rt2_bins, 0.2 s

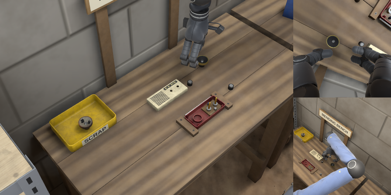R 694 -84 916, 0 0 -100, -45 89 0, 51, tips 0 -38 161, 15 36 162, -15 36 163. Base. Camera 43 625 1820, 52 -39 -76, -63 -78 -3

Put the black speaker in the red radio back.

0 127 107 122 128 128 128 168 128 128 128 128 128 128 128 128 128 128 128 128
